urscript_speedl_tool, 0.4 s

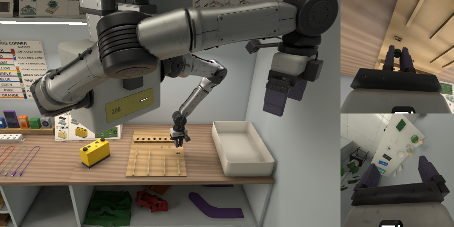R 246 220 484, 0 100 0, 69 0 72, 94. L 65 868 1248, 0 100 0, -96 0 -29, 17. Base. Camera 944, 1 47 88, 100 -2 0

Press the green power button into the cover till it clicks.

speedl(in_tool([0.000, 0.000, 0.000, 0.00, 0.00, 0.00]), a=5) # right
rq_move(0) # right
speedl(in_tool([-0.029, 0.229, -0.040, 0.00, 0.00, 0.00]), a=5) # left
rq_move(255) # left
set_base([0.000, 0.000, 0.000])
